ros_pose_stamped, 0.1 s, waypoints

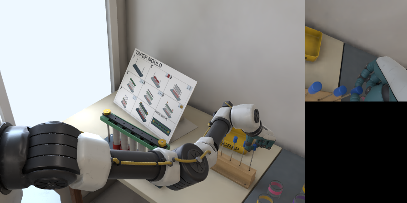R 382 -777 944, 0 0 -100, 40 -91 0, 3, tips 18 34 106, 18 58 108, 6 44 63, -10 42 57, -22 42 51. Base. Camera -426 -314 1729, 82 -10 -56, -11 -99 1
pose: {position: {x: 0.3821, y: -0.7773, z: 0.9439}, orientation: {x: -0.979, y: -0.206, z: 0.001, w: 0.002}}
gripper: {position: 0.0025}
thumb: {thumb_x: 0.0177, thumb_y: 0.0337, thumb_z: 0.1059}
index: {index_x: 0.0185, index_y: 0.0584, index_z: 0.1075}
middle: {middle_x: 0.0065, middle_y: 0.0442, middle_z: 0.0630}
ring: {ring_x: -0.0096, ring_y: 0.0415, ring_z: 0.0565}
little: {little_x: -0.0219, little_y: 0.0416, little_z: 0.0511}
base: {forward: 0.0000, left: 0.0000, turn_left: 0.000}

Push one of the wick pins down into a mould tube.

pose: {position: {x: 0.3833, y: -0.7770, z: 0.9788}, orientation: {x: -0.978, y: -0.211, z: 0.002, w: -0.002}}
gripper: {position: 0.0000}
thumb: {thumb_x: 0.0178, thumb_y: 0.0382, thumb_z: 0.1034}
index: {index_x: 0.0187, index_y: 0.0535, index_z: 0.1051}
middle: {middle_x: 0.0065, middle_y: 0.0446, middle_z: 0.0627}
ring: {ring_x: -0.0106, ring_y: 0.0437, ring_z: 0.0553}
little: {little_x: -0.0217, little_y: 0.0419, little_z: 0.0507}
base: {forward: 0.0002, left: -0.0002, turn_left: 0.000}
